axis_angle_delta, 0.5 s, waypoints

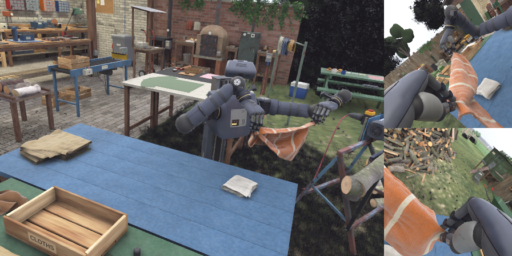R 508 -204 1153, 14 4 -99, 96 23 14, 0, tips 15 38 124, 22 55 127, 3 52 126, -13 47 122, -28 49 109. L 510 188 1152, 4 -47 -88, -7 88 -47, 0, tips 15 -43 124, 22 -55 127, 4 -42 123, -12 -47 122, -27 -49 109. Base. Camera 1427 -1052 1621, -81 45 -38, 45 89 9

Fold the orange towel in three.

right position: 0.0 0.0 0.0; rotation: -0.31 -0.22 0.92 0.1; thumb: 0.6 4.1 -2.4; index: -0.3 -2.9 -1.4; middle: 0.2 -1.5 -0.9; ring: 0.0 0.0 0.0; little: 0.1 0.0 0.0
left position: 0.0 0.0 0.0; rotation: 0.28 -0.76 0.58 0.1; gripper: 0.0; thumb: 0.7 -4.2 -2.7; index: -0.3 2.9 -1.4; middle: 0.1 0.7 -0.5; ring: 0.0 0.0 0.0; little: 0.0 0.0 0.0
base: -12.9 0.0 0.0
